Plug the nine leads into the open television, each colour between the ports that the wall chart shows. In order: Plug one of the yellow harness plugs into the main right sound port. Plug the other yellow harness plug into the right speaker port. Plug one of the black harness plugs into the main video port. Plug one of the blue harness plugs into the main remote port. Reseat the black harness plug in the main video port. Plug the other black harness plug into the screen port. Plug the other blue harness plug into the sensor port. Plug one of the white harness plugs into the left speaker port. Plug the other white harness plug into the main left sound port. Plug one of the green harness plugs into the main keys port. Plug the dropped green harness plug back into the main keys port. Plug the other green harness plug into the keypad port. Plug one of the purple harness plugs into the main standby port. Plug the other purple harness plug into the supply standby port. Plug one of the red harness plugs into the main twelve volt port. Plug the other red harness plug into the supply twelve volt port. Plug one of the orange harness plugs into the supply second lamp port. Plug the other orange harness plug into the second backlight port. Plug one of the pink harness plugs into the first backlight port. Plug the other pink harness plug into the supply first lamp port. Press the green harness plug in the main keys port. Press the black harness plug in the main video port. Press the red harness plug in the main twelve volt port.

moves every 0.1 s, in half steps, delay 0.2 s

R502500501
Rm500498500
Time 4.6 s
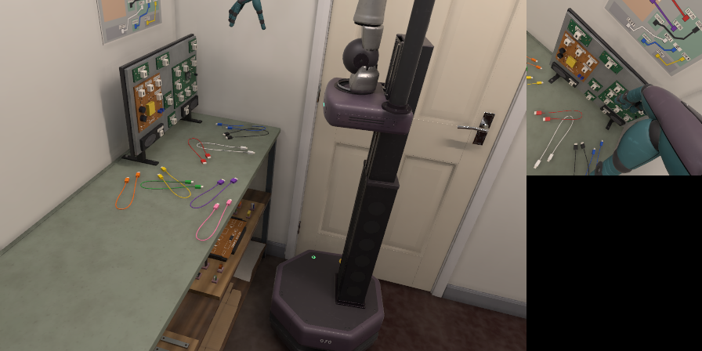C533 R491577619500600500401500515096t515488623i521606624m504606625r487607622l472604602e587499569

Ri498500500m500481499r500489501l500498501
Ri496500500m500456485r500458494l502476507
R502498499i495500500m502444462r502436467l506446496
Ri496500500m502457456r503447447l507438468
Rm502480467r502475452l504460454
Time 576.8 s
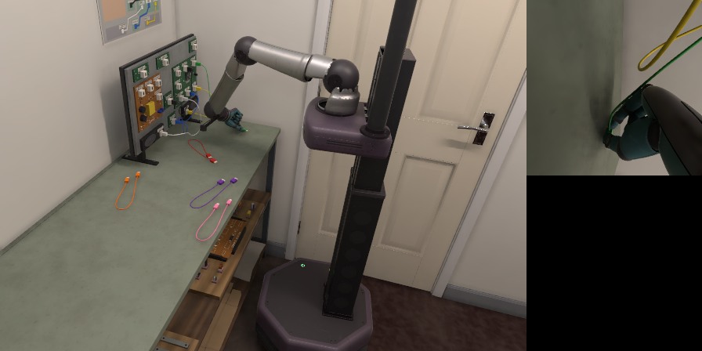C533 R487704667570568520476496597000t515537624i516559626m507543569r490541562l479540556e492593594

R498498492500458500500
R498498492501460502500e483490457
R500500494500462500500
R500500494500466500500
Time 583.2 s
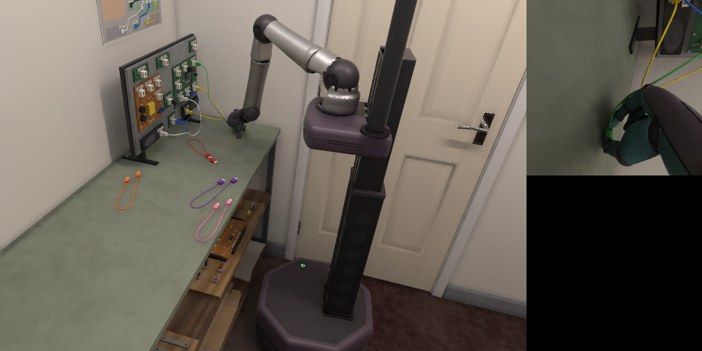C533 R486704668530573561412497547007t515531624i516562625m506544574r490540566l479539560e508579612

Rm500499498r500500498l500500498
Ri500497499m500500497r500500497
Rt500503499m500500497r500500497l500500497
Rt500502500i500498500m500500498l500501498
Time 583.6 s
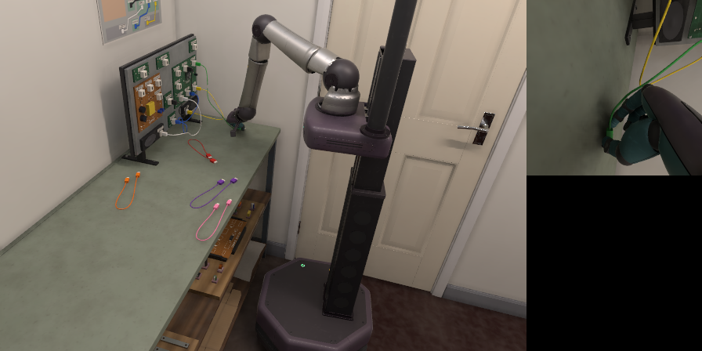C533 R485704668534574558416497554005t515533624i516561625m506544573r490540565l479539559e508579612

Rt500501500i500499500
R502498499499502502500l501500500
R500498500495512506500r500500501
R498496501488524510500m500500501l500500501
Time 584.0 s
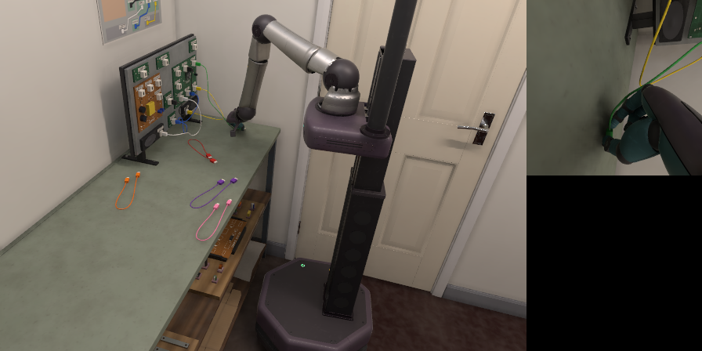C533 R485704668534574558416497554004t515533624i516560625m506544571r490540562l478540556e508579612

R498496501485532513500l500500501
R498496501483536513500r500500501
R498496501485538513500m500500501
R496496499486538515500l500500501
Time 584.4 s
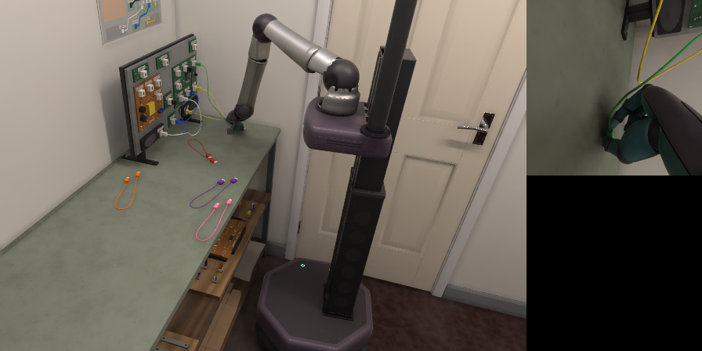C533 R485704668537579549424496564003t514533624i516560625m507544571r490540563l479540557e509577612

R495496497489540514500i500500501
R496496499491540513500
R496498501493542512500r500500501
R496498501493542512500t501501500i500499500
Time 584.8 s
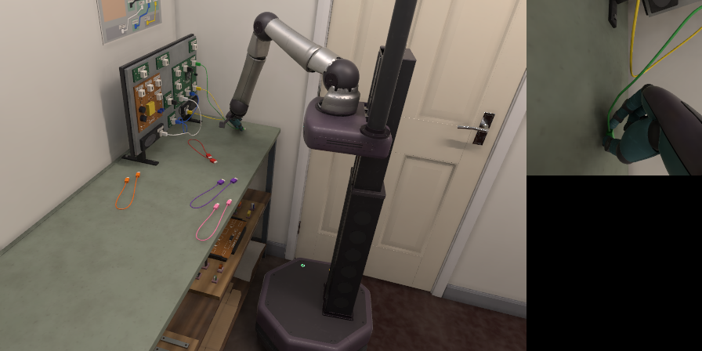C533 R485704668539585534440496580003t514534624i516560625m507544572r490540564l478539558e509577612

R498498499493542512500t500497500i499503500m500500502r500500502l500500501
R498498499493540511500t501497500
R499498498494528508500t501496501
Ri500501500
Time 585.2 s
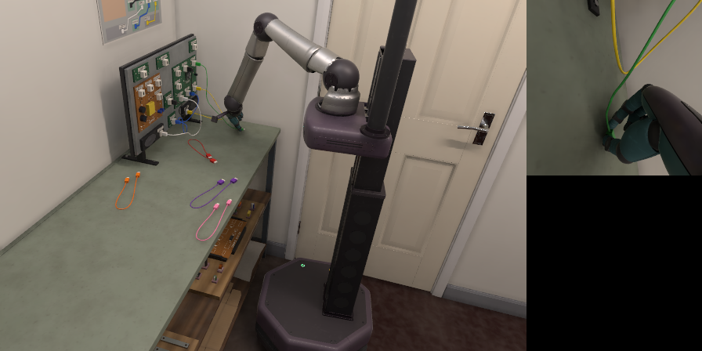C533 R484704667540589522460496592004t514533624i515561626m507544573r490540565l478539559e510578613

Rt502498501
Rt502497500
hold
hold
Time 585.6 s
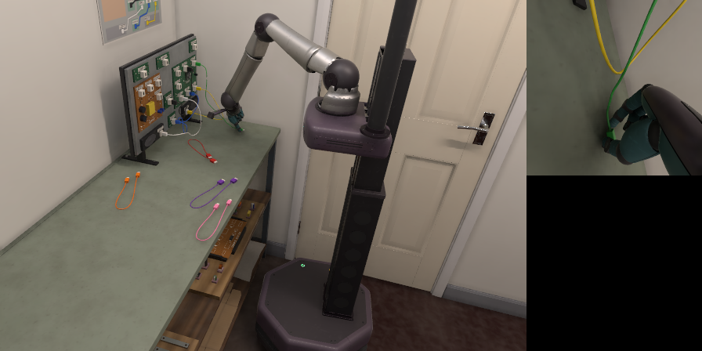C533 R484704667539591516469497595007t514532625i515563626m507544574r490540566l478539559e510578614

hold
hold
hold
R503500503t502499501
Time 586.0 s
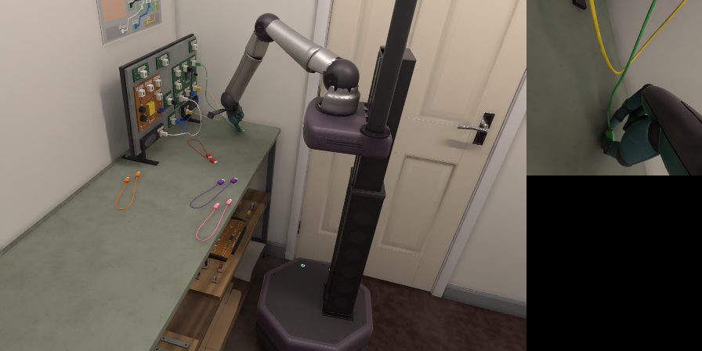C533 R484704667539591516469497595008t515530624i515563626m507544574r490540566l478539559e510578614

R507500508502498499500
R512500513
R518502518504498501500t501501500
R523504522504496501500
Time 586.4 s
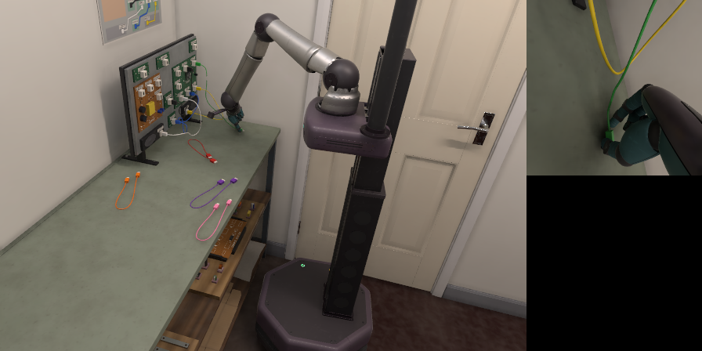C533 R484704668539591516469497595009t516529625i515563626m507544574r490540566l478539559e510578614

R524504524t501502500
R523504520502496501500t501502500
R520504517502496501500t501502500
Rt501502500
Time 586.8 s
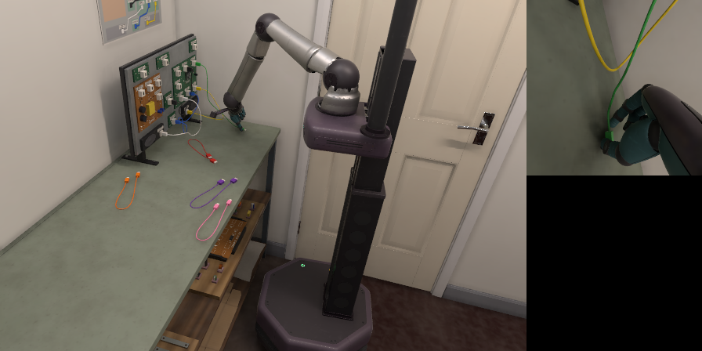C533 R486703671539590518467495594009t515529625i515563626m507544574r490540566l478539559e511578615

R511504507t501502500
hold
hold
hold
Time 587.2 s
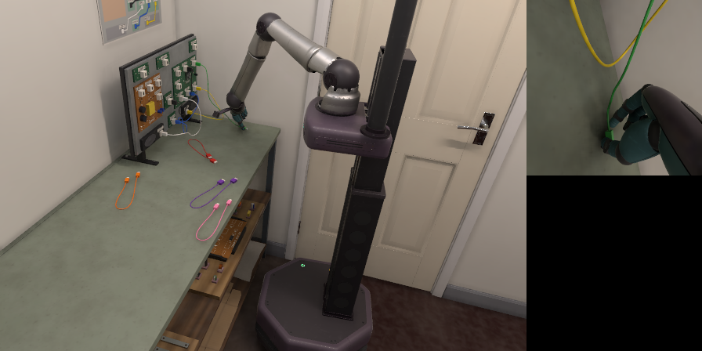C533 R488703673538591519466494594008t515530625i515563626m507544574r490540566l478539559e512577615

Rt501502499
R505502503500506500500
R502500506498520501500
R500498508498534501500
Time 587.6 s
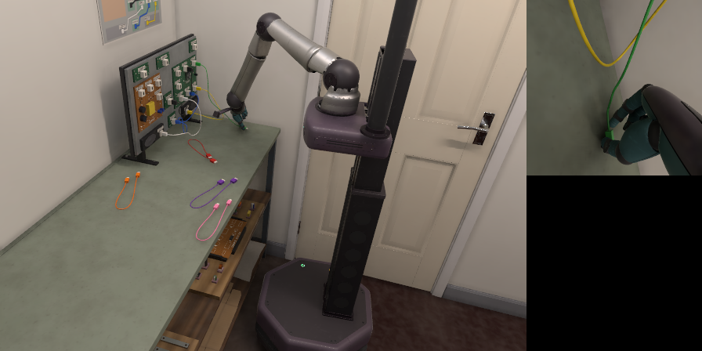C533 R488704673538591519466494594007t515531624i515563626m507544574r490540566l478539559e512578615

R500496508496544501500
R504496507497548503500
R507498504499550502500t500499501
R507498502499550504500
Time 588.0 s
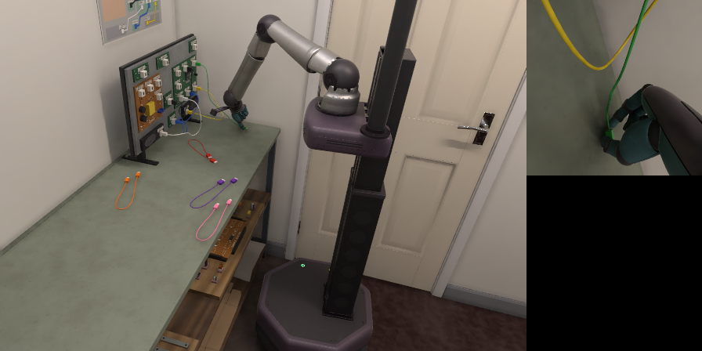C533 R488704674540591511483496598006t516532624i515563626m507544574r490540566l478539559e512581617

R506498500501550504500e506534513
R506498498501550504500t499500500
R505498496501550504500
R505498496499544504500
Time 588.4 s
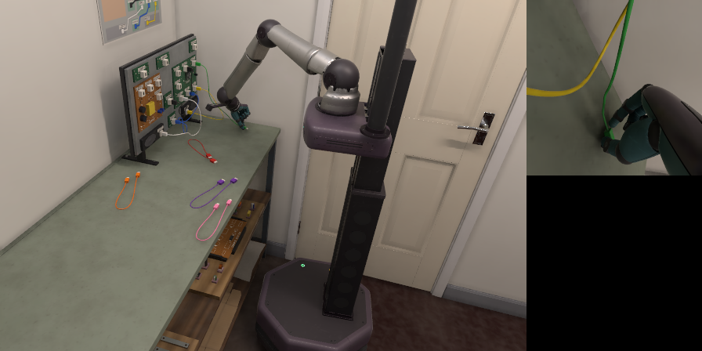C533 R489703674540592499511496599007t516531625i515563626m507544574r490540566l478539559e513585619

hold
R503498497501514502500
hold
hold
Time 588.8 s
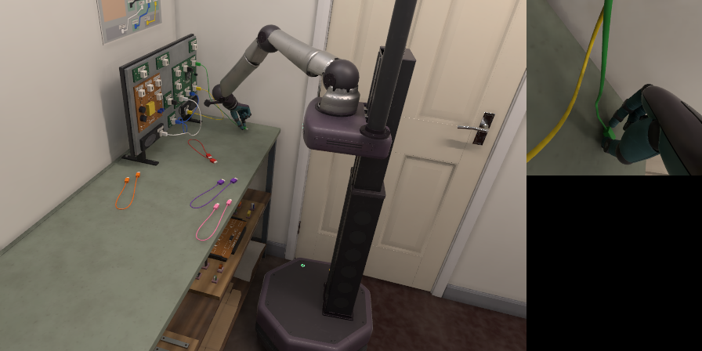C533 R489703673537593491533497594007t515531625i515563626m507544574r490540566l478539559e513589620

hold
hold
R502500499496508501500
R502500501493518504500
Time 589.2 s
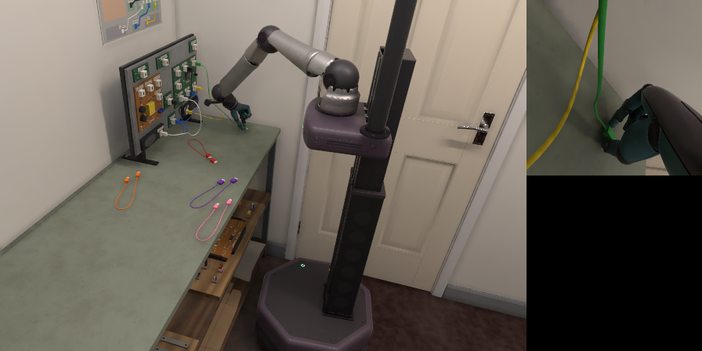C533 R489703673536593491534496594007t515531625i515563626m507544574r490540566l478539559e513589620

R503500503489526505500
R504498505489526505500
R504498501490520503500
R502498501
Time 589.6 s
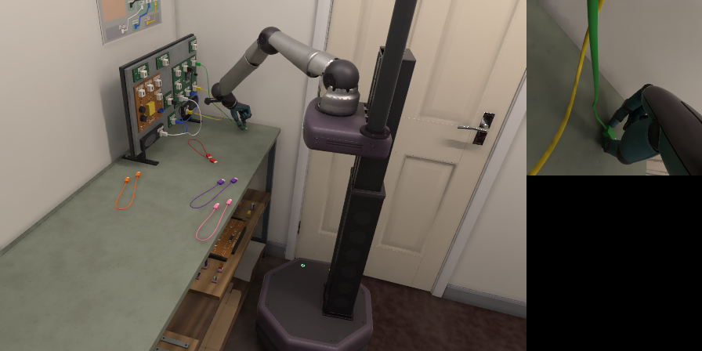C533 R489704674533593484543500590007t515531625i515563626m507544574r490540566l478539559e515592621

hold
Rt500506500i500494500
hold
Rt500506500i501493500
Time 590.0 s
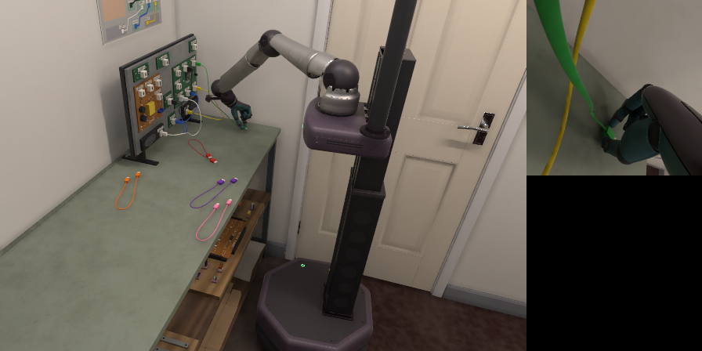C533 R489704674531592479549504587007t515531625i515562626m507544574r490540566l478539559e516593622

Rt501503499i501495499
Rt501507497i502491497m500500499r500500499l501500499
Rt501512496i502487495m500500497r500500497l501500497
Rt501510497i502491497
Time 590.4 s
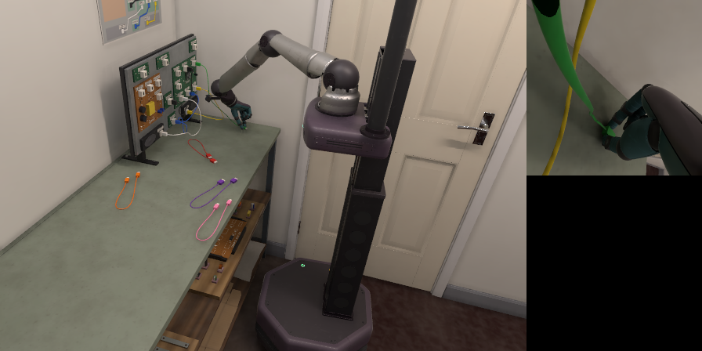C533 R489703674531593479549504587002t515534625i516559627m507544574r490540566l478539559e516593622

Rt501507498i501495498m500500497r500500497
Rm500500497r500500497l500500498
Rt501508498i500494498m500500497l500500498
Rt501507498i500494498m500500497r500500497l500500498
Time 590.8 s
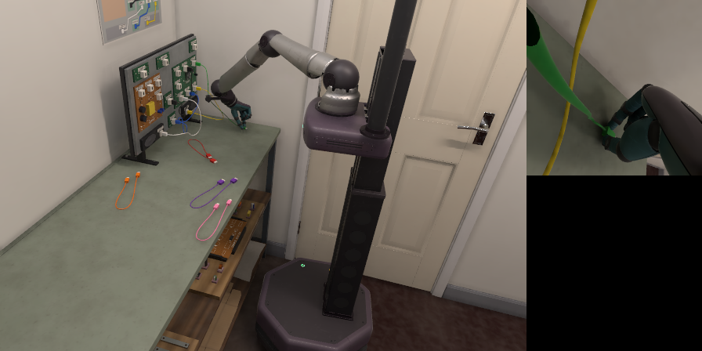C533 R489703674531592479549504587002t515534625i516558626m507544571r491540563l479539556e516593622

Rm500500497r499501498l500501498
hold
hold
R501498496502492499500t501505499i501495499r500501500
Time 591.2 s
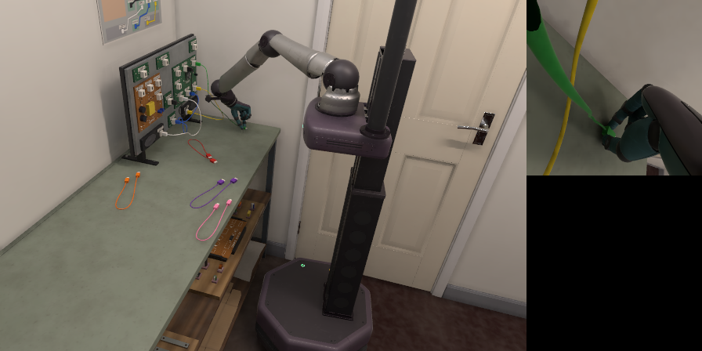C533 R489704674531593479549504587002t515534625i516558626m507544567r490541559l478541554e516593622

R498498494502482499500i501496499m500500501l500500501
R496496493502472499500
R495496491504468499500r500500501e498472494
R497496489504462499500
R498498488504458501500
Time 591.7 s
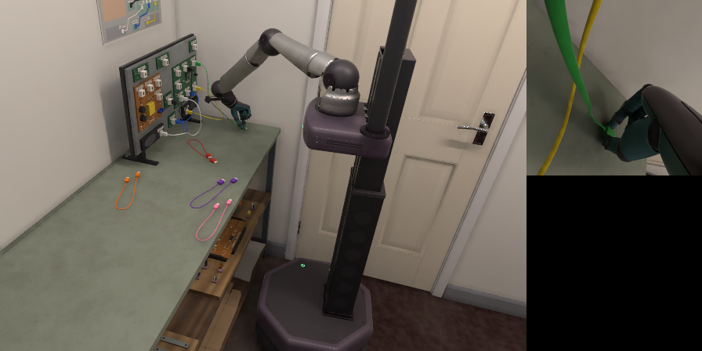C533 R489703673534593483540503592002t515534625i516559626m507544567r490542560l478541554e515590621

R498498488504454501500
R498498486504454501500
R498498486506452498500
R495498485506450500500e490466482
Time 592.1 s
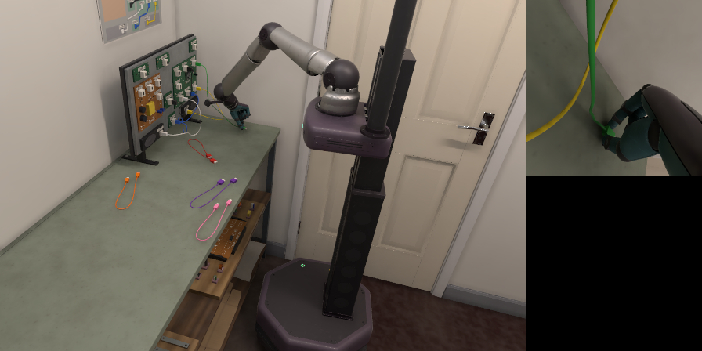C533 R488703672537593493517500598002t515534625i516559626m507544567r490541560l478541554e514584619

R497498484506450498500
R498498486506450498500
R498498486505452496500
R498500486507454494500
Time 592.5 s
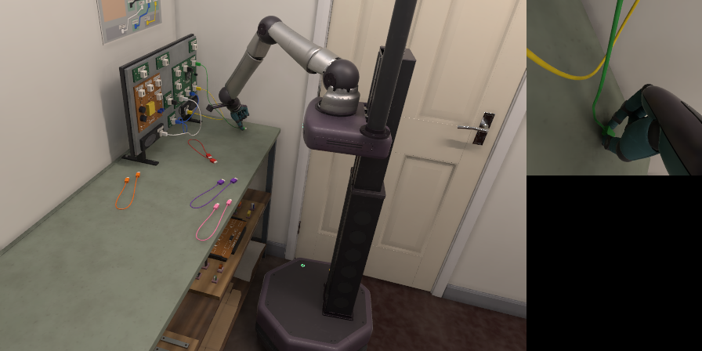C533 R487703671538592507490497599002t515534625i516559626m507544567r490541560l478541554e512579616

R498500486507458494500
R498502486507462494500
R498502488507466494500
R499502490507470494500
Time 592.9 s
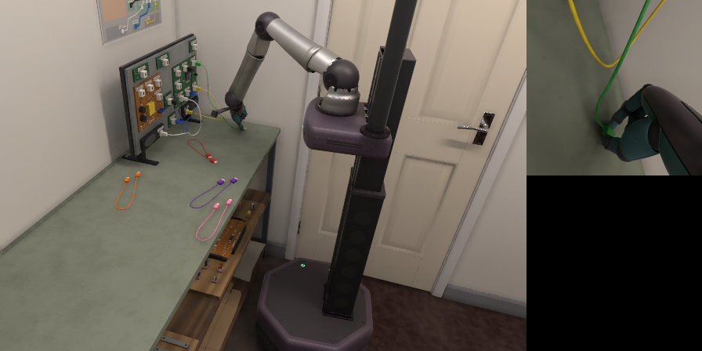C533 R487703669537591519465495593002t515534625i516559626m507544567r490541560l478541554e510576613

R500502492509478487500
R501504496511486482500
R501504498512490478500
R501506498513492475500e476526482
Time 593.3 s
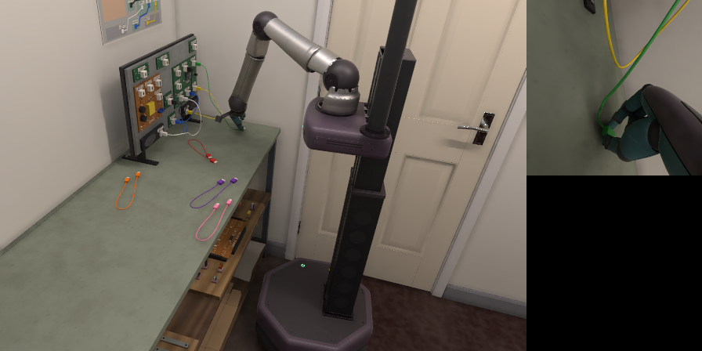C533 R486704668538588529450493586002t515535625i516559626m507544567r490541560l478541554e507577610

R503506497515494475500
R503506497515494475500
R504506499515496475500
R504506499515496475500
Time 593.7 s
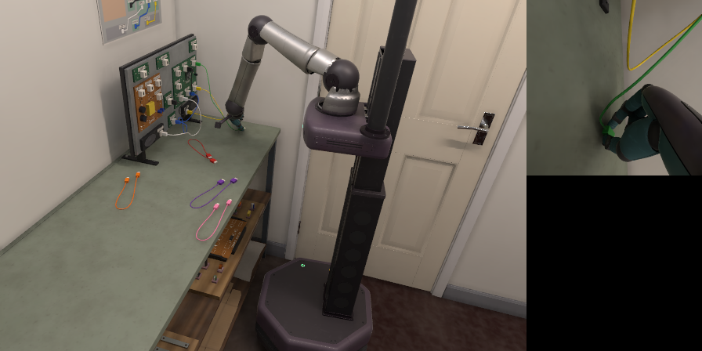C533 R486704668548580537445494584002t515535625i516559626m507544567r490541560l478541554e503581607

R504506499516498476500
R502506499516500476500
R502506499516502476500
R502506499516502476500t502505498
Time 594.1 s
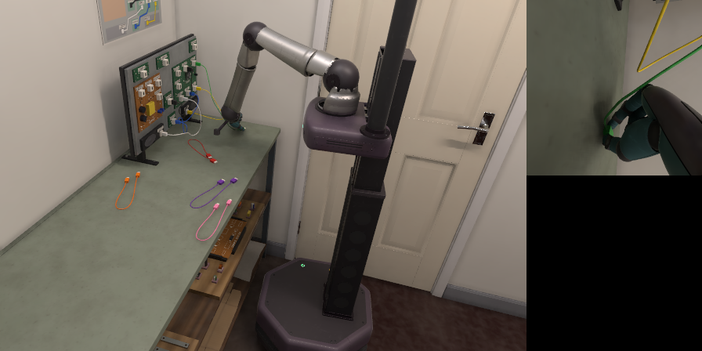C533 R487704669557569544443495582002t515535625i516559626m507544567r490541560l478541554e499586603

R504506501511502482500
R504504501507500488500
hold
hold
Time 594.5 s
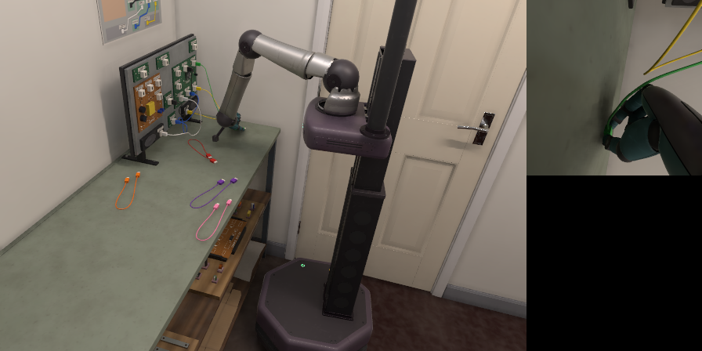C533 R487705669565558549443495582002t515535624i516559626m507544567r490541560l478541554e496591601

hold
R504494501t503507499i501492498m500500501
R504484501t503515495i502485494
R504470501t504524491i504476490m500500499r500500499l501500499
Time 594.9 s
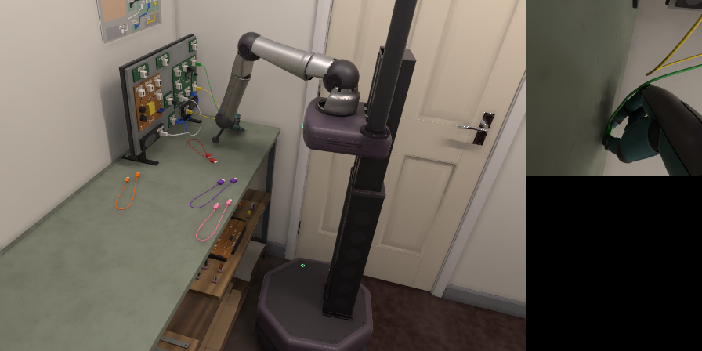C533 R487705669566557549443496582001t515535624i516559626m507544568r490541560l478541554e496592601

R502456499t502520493i503480492m500500497r500501497l501501498
R500446500499498498500t501512496i502488496e508452500
R500434500498496494500m500500497r500501497l500501498e512440498
R508418498496488487500m500500497e517420495
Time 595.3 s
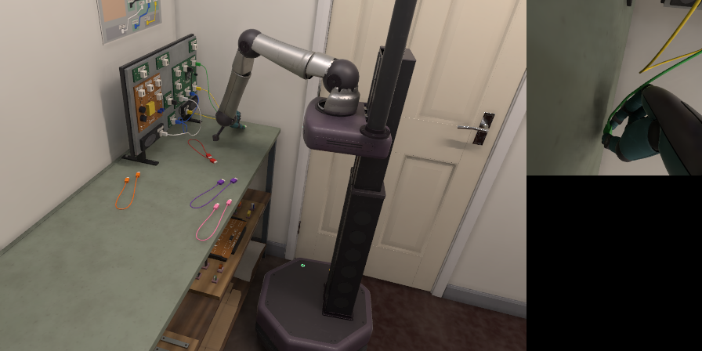C533 R487700669566557549443496582000t516536624i516558626m507544566r490542559l479541553e497586600

R519400494491478478500m500501498r500501498l500500499e523400487
R529392491489470470500e530388481
R530390489488466466500e535388477
R528396490490466466500
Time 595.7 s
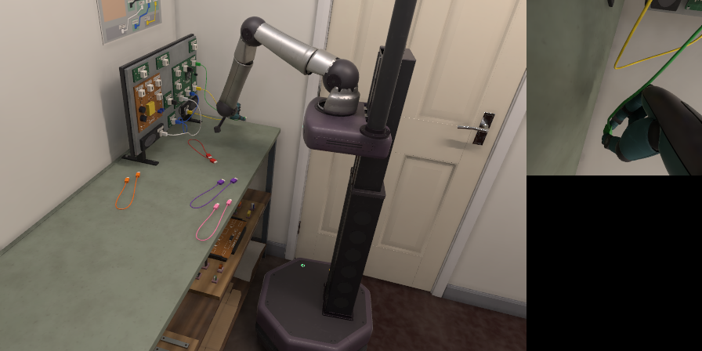C533 R489687669566553553436503577001t516536624i516558626m507545563r490543556l478542551e500572599

R527400492492466465500
R523406493492466465500
R521410494492466465500
R517414495492464465500
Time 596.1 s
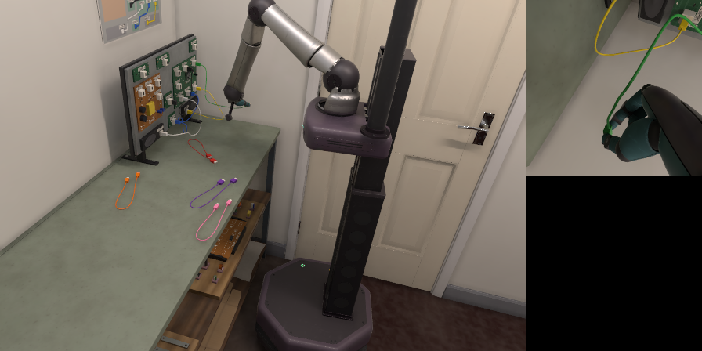C533 R493670668564544563425521563001t516536624i516558626m507545563r490543556l478542551e506555594

R515418495494464466500
R511424495494464466500
R509426495496464466500
R505430496496464466500t500512496m500500499
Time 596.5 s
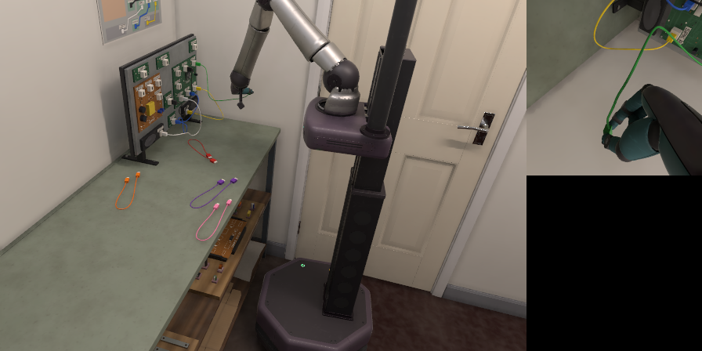C533 R495656668558535574419538545001t516536624i516558626m507545563r490543556l478542551e513543589

R502434499496464466500
R499438502499464467500
R497442503499464467500
R493444504499462469500
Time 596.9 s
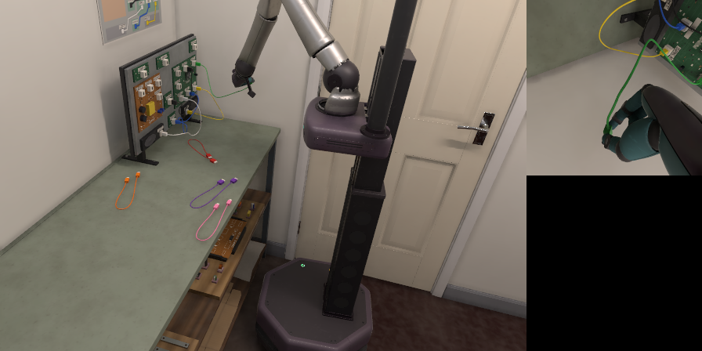C533 R495644668548526584421555528001t516536624i516558626m507545563r490543556l478542551e519535584

R490446503499462469500
R487450504501462468500
R483454505503462468500
R479458506503462468500
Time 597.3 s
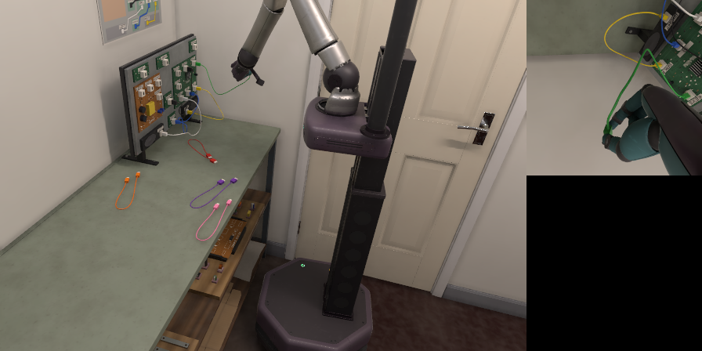C533 R493635669533519592428568511001t516536624i516558626m507545562r490543556l478542551e524530579

R476460509503460468500
R472464510503460470500
R470468513503460470500
R465472515506460471500
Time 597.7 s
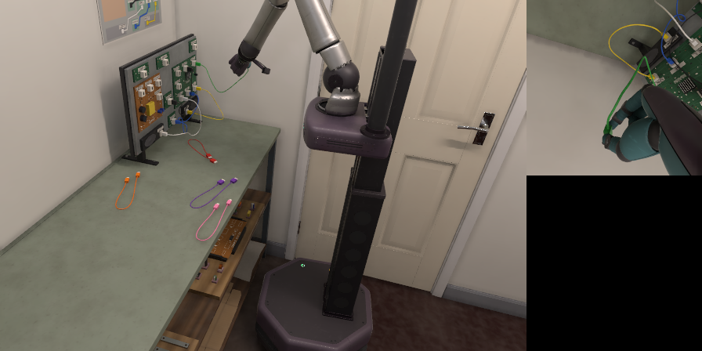C533 R488628670515513598441580498001t516536624i516558626m507545562r490543556l478542551e526527576

R463474515506460471500
R456478515506460471500
R453480516508460471500
R447484518508460472500
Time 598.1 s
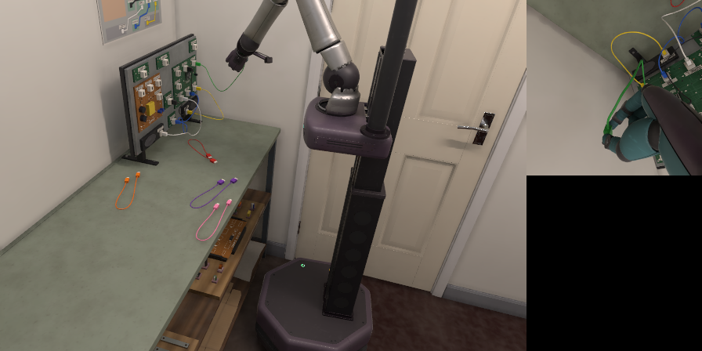C533 R482624672495510599456589489001t516536624i516558626m507545562r490543556l478542551e526527574

R444486521508458472500
R440490524509458474500
R437494525509458474500
R428496526512458476500
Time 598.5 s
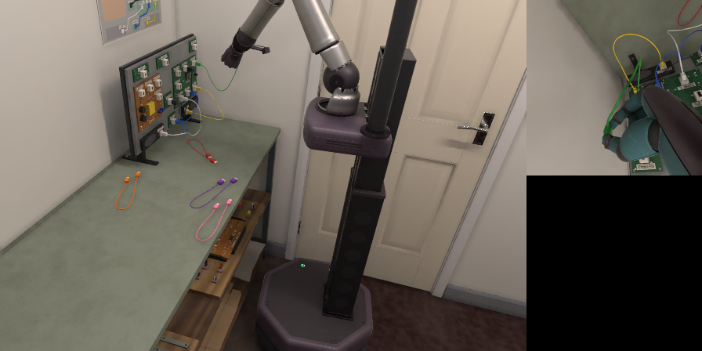C533 R472621675474508596474595485001t516536624i516558626m507545562r490543556l478542551e523529575

R423498527512458476500
R411500531512458476500
R405500532512458478500
R409492531509468483500
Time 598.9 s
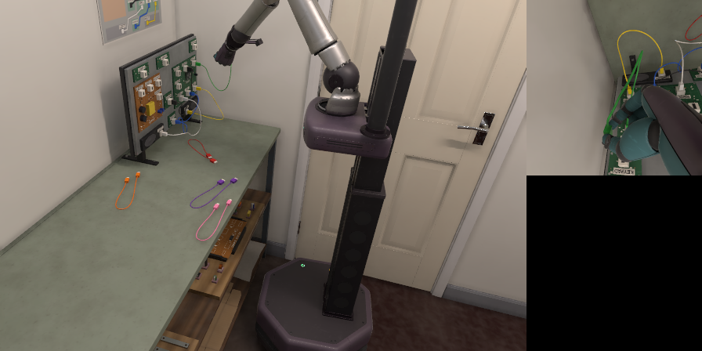C533 R459621680453508588491599487001t516536624i516558626m507545562r490543556l478542551e519533580

R420482526505480490500t500513496i503485495
R446482514503490495500t500516494i503483493
R473486506t500512496i502487495
hold
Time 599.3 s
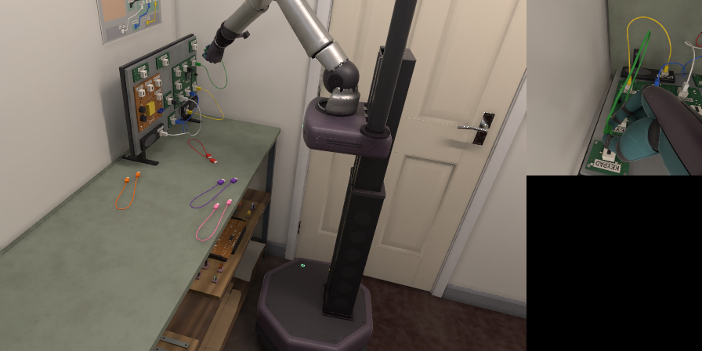C533 R444620685440509579503600491001t515536624i516558626m507545562r490543556l478542551e512540581

hold
hold
hold
hold
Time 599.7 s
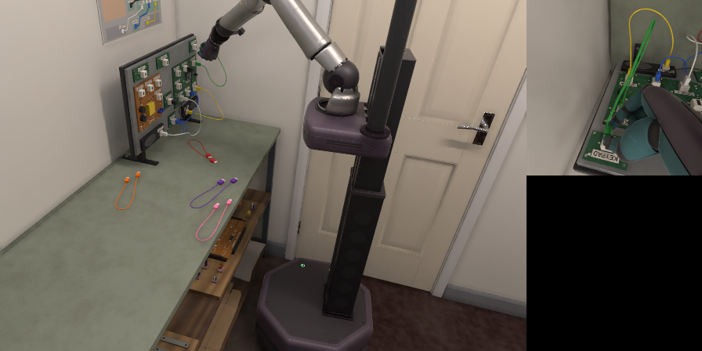C533 R442619685439509579504600491001t514535624i516558625m507545562r490543556l478542551e511541581

hold
R498500501499506502500
R494500502497510503500
R492500502
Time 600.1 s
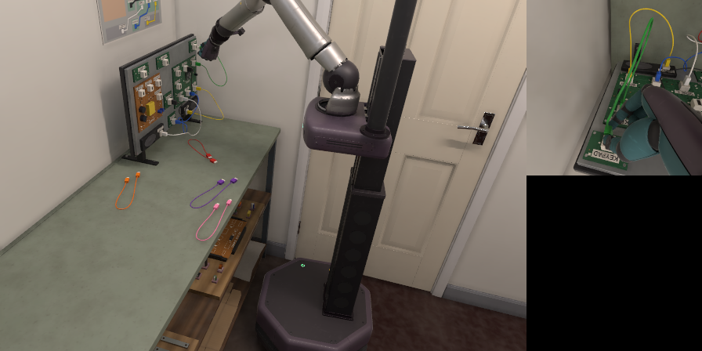C533 R442619685439509579503600491001t514535624i516558625m507545562r490543556l478542551e511541581

R494498500
R498496501501502502500
R498496501
R496498501
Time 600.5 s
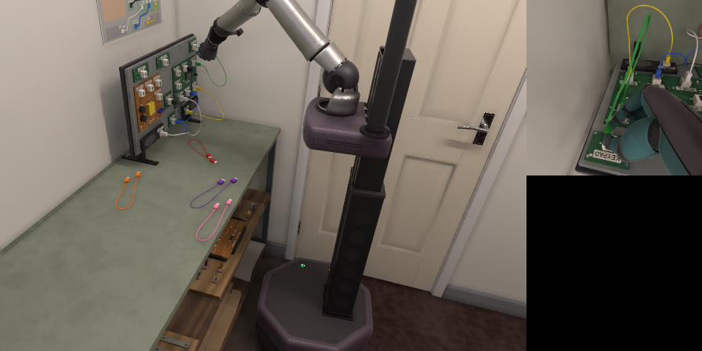C533 R440619686442509581502599490001t514535624i516558625m507545562r490543556l478542551e508543579

R494500500t503513496i502488496
R492500500501500498500
R492496500501500496500
R490496503503500495500
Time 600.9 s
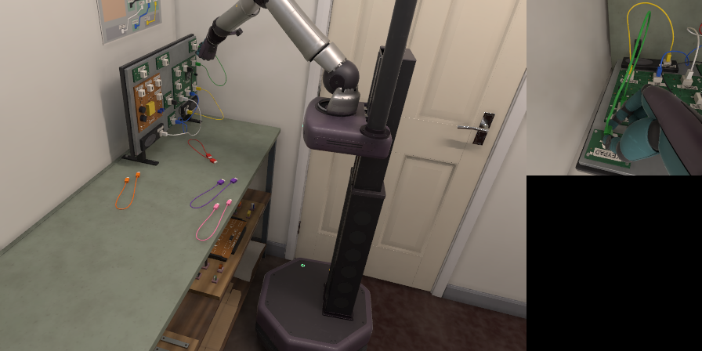C533 R439619686442509581501600490001t515535624i516558625m507545562r490543556l478542551e507544579

R489496503502500493500t501515495i502485495
R487496504t502518493i503482493
R484496503503498495500t502520492i504480492
Rt502523491i504478490
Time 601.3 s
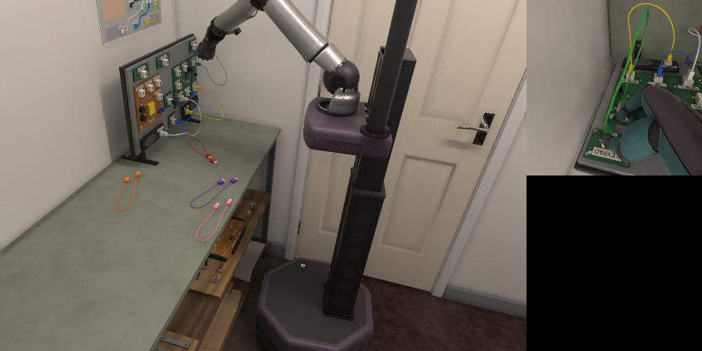C533 R439619686443510582505599491001t516536624i516558626m507545562r490543556l478542551e504547577

Rt501524490i503475489
R490500503t500525489i500473487
hold
hold
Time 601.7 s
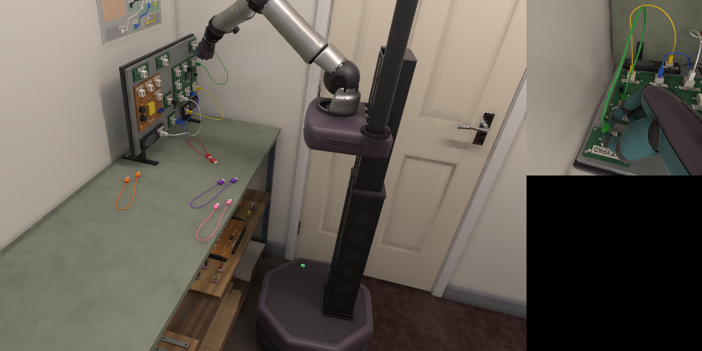C533 R438618686443510581506599492000t517536624i518558626m507545562r490543556l478542551e503548576

hold
hold
hold
R490498501500504500500
